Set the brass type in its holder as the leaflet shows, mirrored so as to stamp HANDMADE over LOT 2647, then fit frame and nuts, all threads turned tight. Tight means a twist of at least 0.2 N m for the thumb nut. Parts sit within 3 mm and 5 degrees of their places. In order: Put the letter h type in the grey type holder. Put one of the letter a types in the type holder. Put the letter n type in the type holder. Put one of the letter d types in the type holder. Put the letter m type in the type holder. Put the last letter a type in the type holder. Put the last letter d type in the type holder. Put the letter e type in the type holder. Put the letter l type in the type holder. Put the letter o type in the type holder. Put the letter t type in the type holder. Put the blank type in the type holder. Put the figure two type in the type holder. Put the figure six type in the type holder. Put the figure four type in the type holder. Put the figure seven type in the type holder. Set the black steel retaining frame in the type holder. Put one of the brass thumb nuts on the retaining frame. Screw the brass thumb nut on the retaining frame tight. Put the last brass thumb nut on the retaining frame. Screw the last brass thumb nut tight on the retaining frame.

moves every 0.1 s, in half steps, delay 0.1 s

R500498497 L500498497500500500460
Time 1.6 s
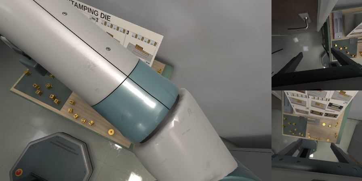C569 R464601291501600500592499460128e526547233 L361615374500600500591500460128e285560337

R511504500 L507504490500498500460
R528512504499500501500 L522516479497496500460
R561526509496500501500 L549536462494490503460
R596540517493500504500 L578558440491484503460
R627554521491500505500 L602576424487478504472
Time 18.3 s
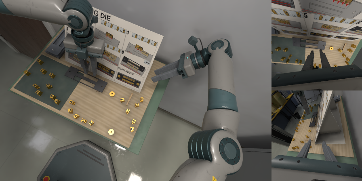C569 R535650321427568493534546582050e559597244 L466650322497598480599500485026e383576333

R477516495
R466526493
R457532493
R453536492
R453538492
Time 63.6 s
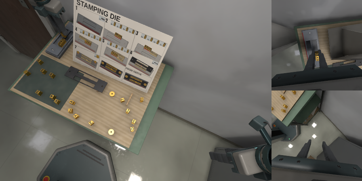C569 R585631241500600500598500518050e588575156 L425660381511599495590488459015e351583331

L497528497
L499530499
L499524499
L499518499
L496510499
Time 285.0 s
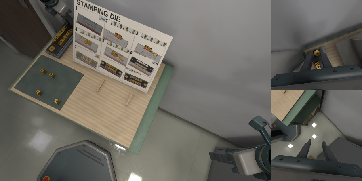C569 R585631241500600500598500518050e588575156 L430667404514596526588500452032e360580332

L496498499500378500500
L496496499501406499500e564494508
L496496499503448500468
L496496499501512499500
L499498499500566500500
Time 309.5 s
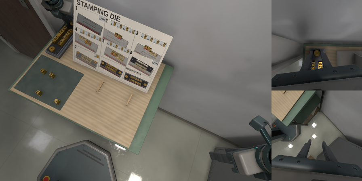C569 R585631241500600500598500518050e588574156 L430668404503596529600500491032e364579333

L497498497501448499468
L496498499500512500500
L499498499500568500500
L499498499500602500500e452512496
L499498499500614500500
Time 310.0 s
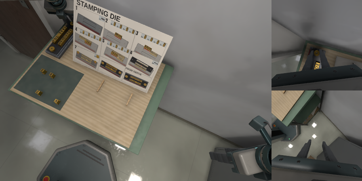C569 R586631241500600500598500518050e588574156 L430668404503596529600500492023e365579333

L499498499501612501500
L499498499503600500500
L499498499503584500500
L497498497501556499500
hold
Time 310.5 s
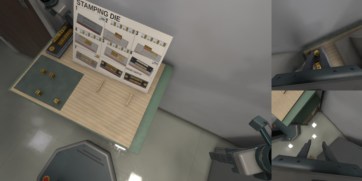C569 R585631241500600500598500518050e588574156 L431668404521596520570500429023e357583332

hold
hold
hold
hold
L497498500500468500510e510488501
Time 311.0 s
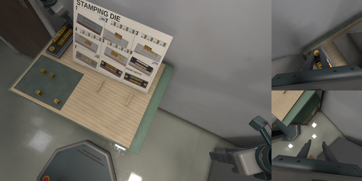C569 R586631241500600500598500518050e588574156 L431668404523596519566500425023e357583332

Re502504507 L496498499500434500509
L494498500500404500500
L497498500500390500500
L499498499500382500500
L499498499501398499500
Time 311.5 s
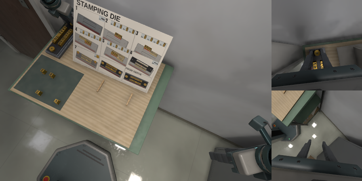C569 R585631241500600500598500518050e589574156 L430668404510596527594500466032e360579332

L500498497503432500500
L497498497503486500468
L497498497500544500500
L496498499500580500500
L499498499500590500500
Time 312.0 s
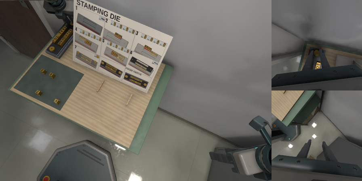C569 R586631241500600500598500518050e589574156 L430668404504595529599500488023e364578333

L499498499500576500500e476512497
L499498499500550500500
hold
hold
hold
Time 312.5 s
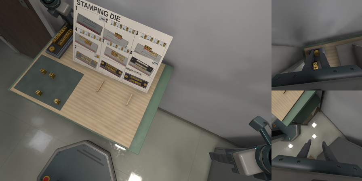C569 R586631241500600500598500518050e589575156 L430668404515596525587500451024e359580332

hold
hold
L496498499500504500510
L496498499500504500508
hold
hold
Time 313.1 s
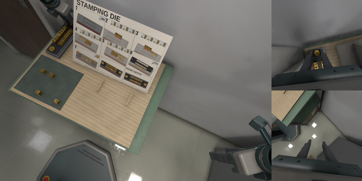C569 R585631241500600500598500518050e589575156 L430668404515596525586500450032e358580332

L500494497
L500486497
L500474497
L499462499
L496454493
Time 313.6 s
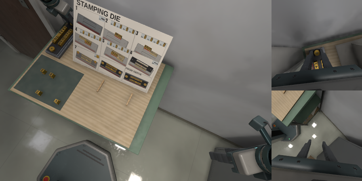C569 R585631241500600500598500518050e589575156 L430666404515596525586500449032e358579332

L489452479
L479450455
L466438425e430454481
L456430398500500500540
L448422380500500500540
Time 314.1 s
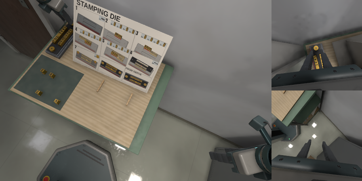C569 R585631241500600500598500518050e589575156 L427656397515595526586500449032e351574331

L446422370500500500540
L450424369500500500540
L458430378497500500540e421468462
L468442399497500500500e444472469
Re500494506 L478458427
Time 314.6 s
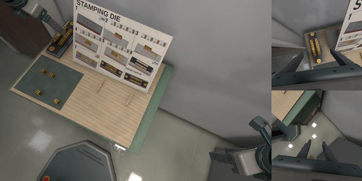C569 R585631241500600500598500518050e589575156 L418640371516595527586500449120e329564321

L487478455
hold
hold
hold
hold
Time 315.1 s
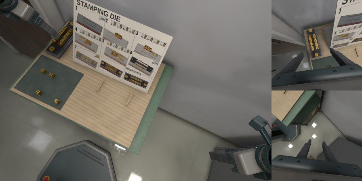C569 R585631241500600500598500518050e589574156 L416637366515595526586500449120e326563320

hold
hold
hold
L499498499
L500498497
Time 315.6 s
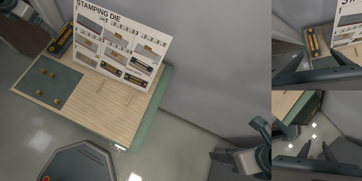C569 R585631241500600500598500518050e589574156 L416637366515595526586500449120e326563320

hold
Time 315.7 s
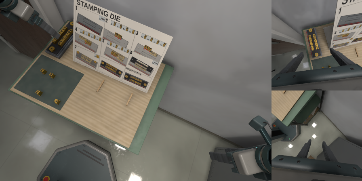C569 R585631241500600500598500518050e589574156 L416637366515595525586500449120e326563320

hold
hold
hold
hold
hold
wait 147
done
